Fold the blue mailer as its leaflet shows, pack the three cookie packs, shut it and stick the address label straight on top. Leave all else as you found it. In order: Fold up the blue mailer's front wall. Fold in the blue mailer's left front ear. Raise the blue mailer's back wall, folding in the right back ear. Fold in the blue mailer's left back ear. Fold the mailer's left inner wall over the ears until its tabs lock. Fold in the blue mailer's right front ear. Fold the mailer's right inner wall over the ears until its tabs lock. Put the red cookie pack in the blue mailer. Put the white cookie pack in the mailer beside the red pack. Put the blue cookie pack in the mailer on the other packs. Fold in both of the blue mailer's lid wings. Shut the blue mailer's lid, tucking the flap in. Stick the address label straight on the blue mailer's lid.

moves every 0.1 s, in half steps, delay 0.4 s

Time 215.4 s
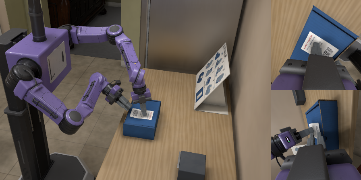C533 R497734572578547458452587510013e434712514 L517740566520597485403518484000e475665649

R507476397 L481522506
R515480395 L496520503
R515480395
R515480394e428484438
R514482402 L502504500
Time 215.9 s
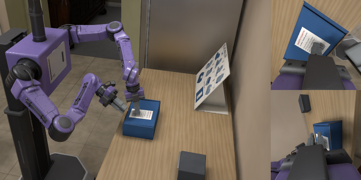C533 R492725552578547458452587510013e426708496 L508739568520597485403518484000e475661653

R510488435 L502476500e499492504
R505494471 L502450500e497480507
L502450500e497480507
hold
L498494500
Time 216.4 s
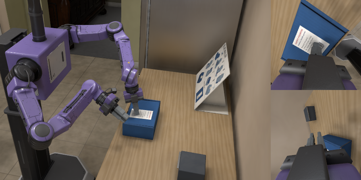C533 R495720528577547458452587510013e409704480 L507741568520597486403518484000e475662653

hold
hold
R500500500500500500540 L506482542500500500540
R498500502500500500540 L511464583500500500540
R498500502500500500540 L516450611500500500540e487476604
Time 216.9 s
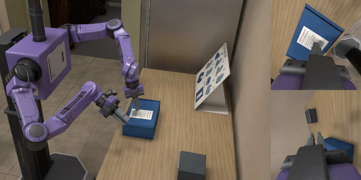C533 R495719524577547458452587510013e407703478 L507733568520597486403518484000e475659654

R499498504500500500517 L515450613500500500540e481484605
L516450611500500500530e474488602
L516450609e467486598
L516450611e462490592
R500500500 L513454605e460494583
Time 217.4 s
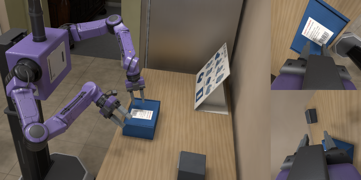C533 R495720524577547458452587510061e407703478 L509728580520597485403518484040e474655666

L509470574e471496554
Le488500523
hold
L502500498
hold
